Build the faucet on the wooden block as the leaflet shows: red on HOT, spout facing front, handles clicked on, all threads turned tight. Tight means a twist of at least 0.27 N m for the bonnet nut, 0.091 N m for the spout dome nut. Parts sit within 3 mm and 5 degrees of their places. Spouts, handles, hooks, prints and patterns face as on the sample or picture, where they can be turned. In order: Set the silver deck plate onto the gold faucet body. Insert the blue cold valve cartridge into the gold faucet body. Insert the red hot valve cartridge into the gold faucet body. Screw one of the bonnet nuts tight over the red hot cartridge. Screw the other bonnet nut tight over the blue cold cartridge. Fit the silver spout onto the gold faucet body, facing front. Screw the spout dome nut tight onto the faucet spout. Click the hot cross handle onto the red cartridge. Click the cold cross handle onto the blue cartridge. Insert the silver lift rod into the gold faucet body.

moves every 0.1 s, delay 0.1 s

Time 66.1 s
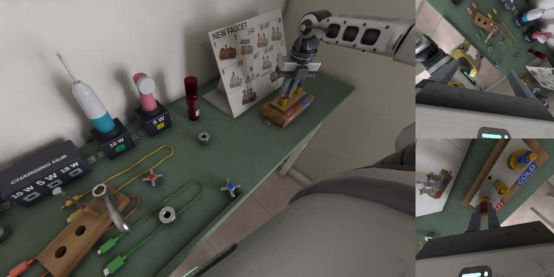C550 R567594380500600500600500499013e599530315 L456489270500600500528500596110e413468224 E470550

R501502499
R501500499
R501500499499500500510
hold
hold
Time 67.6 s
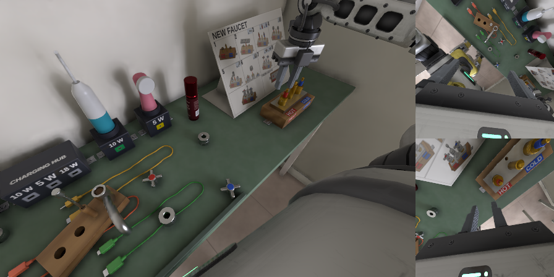C550 R553579364500600500597500525030e602528311 L456489270500600500528500596110e413468223 E470550

R465503463500481501500
R465503463499481501503
R465503463499481500500e494495507 Le500501500
R464504464500482500503e491494510
R464503464500482501500e488494512
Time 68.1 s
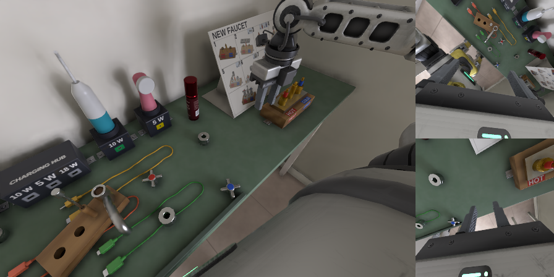C550 R534580345500600500582500557039e600527314 L456488270500600500528500596110e413468223 E470550

R465504463499481500503e484495516
R465503464499481500500e481492518
R465503464499482500503
R465502464500482501500
R465503464500481501503
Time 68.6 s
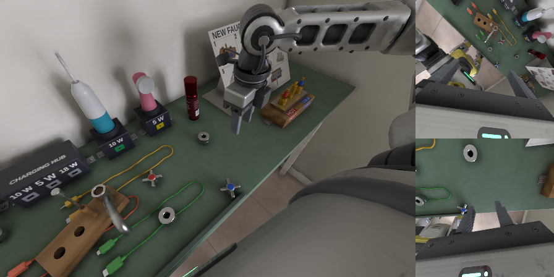C550 R514582323500600500555500583048e588523324 L456488270500600500528500596110e413468224 E470550

R465503464500481501500
R465503464500481500503
R465503464500481500500e450492520
R465503464499481500503e446491516
R465503464499482500500
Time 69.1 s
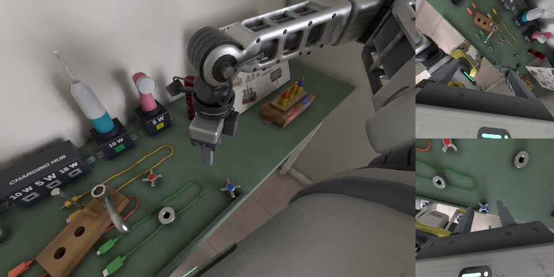C550 R497583305501600500526500597054e562519334 L456488270500600500528500596110e413468223 E470550

R465503464500482500503
R465503463500481501500
R465504464499481501503
R467511466499483500500
R471519471500485500500e450508491
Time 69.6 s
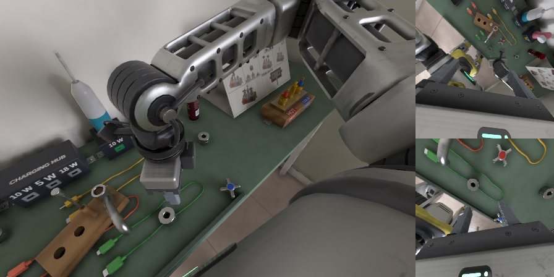C550 R479586286501600500492500600060e530519335 L456488270500600500528500596110e413468224 E470550

R482526482500490501500
R493529493
R499521499
R500510500
R500503500
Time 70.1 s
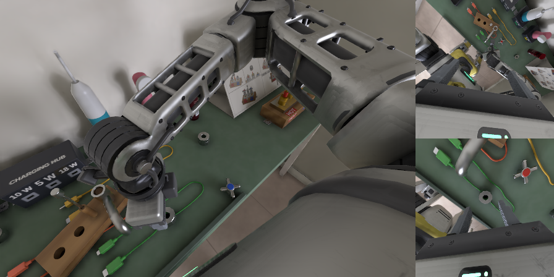C550 R474597280500600500483500599060e521525333 L456488270500600500528500596110e413468223 E470550

hold
R501501501
hold
R500500500
hold
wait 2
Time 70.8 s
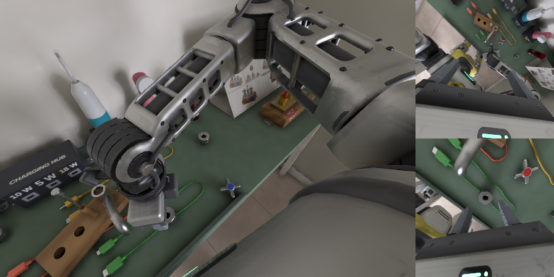C550 R474598281500600500483500599060e521526333 L456488270500600500528500596110e413468223 E470550

R499509501
R499519501
R499524501
R499524501501500500500
R499524500
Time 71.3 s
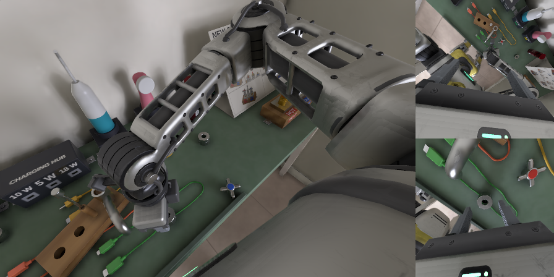C550 R473607281500600500483500599060e520531333 L456488270500600500528500596110e413468223 E470550

R500522499
R500515500
R500508500
hold
R500501500
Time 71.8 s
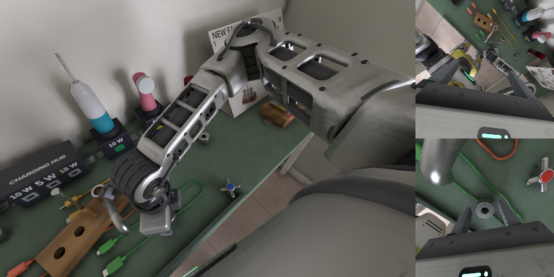C550 R473614281500600500483500599060e519536332 L456488270500600500528500596110e413468224 E470550

R500500500500500500460
R500500500500500500460
R500500500500500500460
R500500500500500500490
R500500500500500500490
R500500500500500500490
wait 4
R501485502
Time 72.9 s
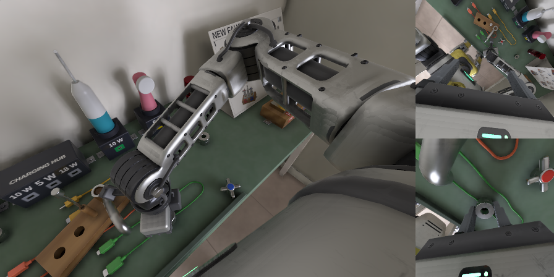C550 R473614281500600500483500599039e519536332 L456488270500600500528500596110e413468224 E470550

R505471505500498500500e509478505
R515468516500492500500
R526473527500487500500
R534479534499484500500
R536483536499483499500
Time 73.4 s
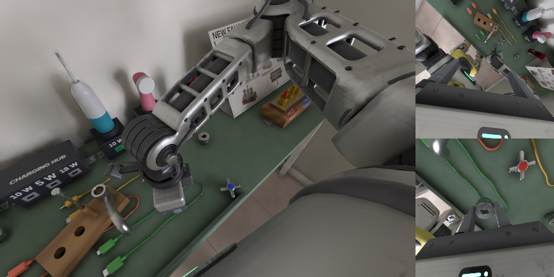C550 R485599293500600500464500593039e536525336 L456488270500600500528500596110e413468223 E470550

R537486537500483499500
R537486538500482500500
R537486538500482500500e563492488
R537486538500482499500e557492483
R536486537500482499500
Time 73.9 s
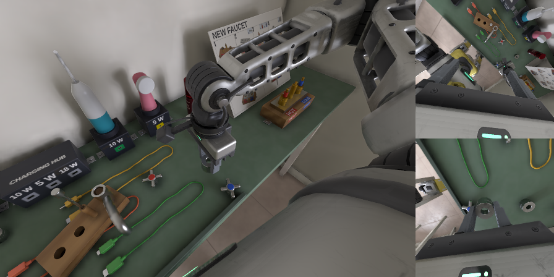C550 R505591314500600500436500577039e570520332 L456488270500600500528500596110e413468223 E470550

R536486537500482500500
R536486538500482500500
R536486538500482500500
R536486538500482500500
R537486538501482500500
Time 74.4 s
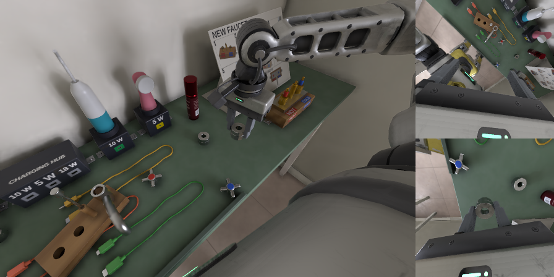C550 R522584332499600500417500555039e593523319 L456488270500600500528500596110e413468224 E470550

R537486538501482499500
R536486538500482499500
R536486539500482500500
R536486539501482500500
R537486538501482499500
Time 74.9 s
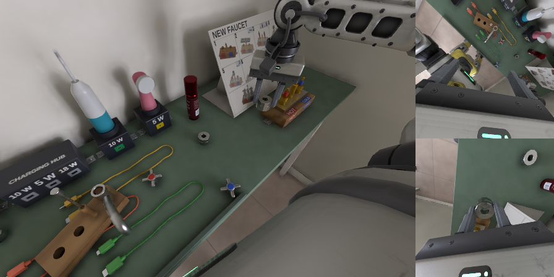C550 R542577353499600500403500526039e602526311 L456488270500600500528500596110e413468223 E470550

R536486538501482499500e501497498
R536486539500482500500e498494501
R536487539500482500500
R535493538501482499500
R532501534501483499500
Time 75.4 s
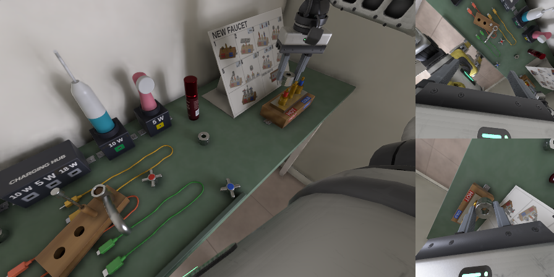C550 R563571375500600500400500491039e600525313 L456488270500600500528500596110e413468223 E470550

R520514523501489500500
R508525510
R501521503501499499500
R500510501
R499503500
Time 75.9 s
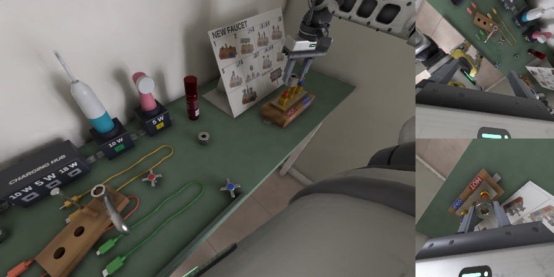C550 R567579379500600500401500484039e599526314 L456488270500600500528500596110e413468223 E470550

hold
hold
R500500500
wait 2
R500505500
R500511500
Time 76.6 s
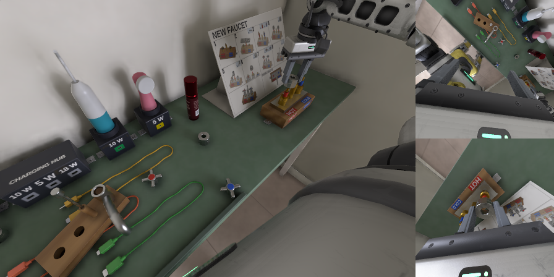C550 R567580379500600501401500484039e599526314 L456488270500600500528500596110e413468224 E470550

R501519499
R500523499
R500522500
R500518500
R500515500
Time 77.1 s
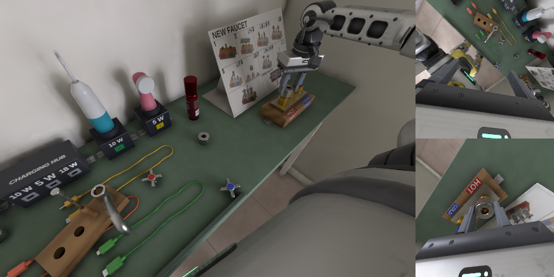C550 R567591379500600500401500484039e599528314 L456488270500600500528500596110e413468223 E470550

R500512500
R501506500
R501505500
hold
hold
R501505500500522500500
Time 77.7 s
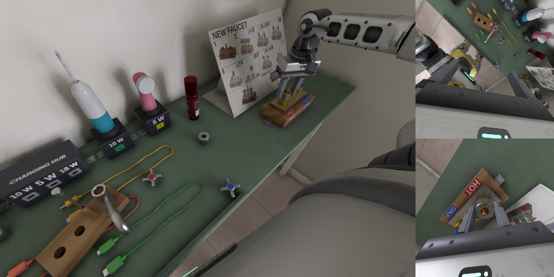C550 R567593379500600501401500484039e599528315 L456488270500600500528500596110e413468224 E470550

R501505500500544500500e499499500
R501505500500554500500e500497499
R501505500500555500500
R501505500500555500500
R501505500500556500500
